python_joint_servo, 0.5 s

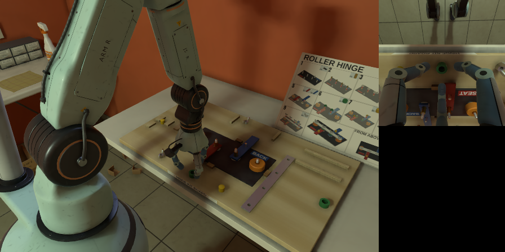R joints 7 20 140 4 12 -69, 291 -42 57, 0 0 -100, 53 85 0, 54, tips 0 -35 147, 31 18 147, -30 18 146. Torso joints 279. Base. Camera -188 -453 650, 62 54 -57, 64 -77 -4
arm.servo_j([0.130, 0.353, 2.443, 0.072, 0.211, -1.212])
arm.gripper.move(0.054)
arm.move_thumb(0.000, -0.035, 0.147)
arm.move_index(0.031, 0.018, 0.147)
arm.move_middle(-0.030, 0.018, 0.146)
torso.move(0.279)
base.move(0.000, 0.000, 0.000)

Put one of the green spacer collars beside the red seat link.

arm.servo_j([0.127, 0.386, 2.444, 0.079, 0.178, -1.219])
arm.gripper.move(0.042)
arm.move_thumb(0.000, -0.030, 0.147)
arm.move_index(0.027, 0.015, 0.147)
arm.move_middle(-0.025, 0.015, 0.146)
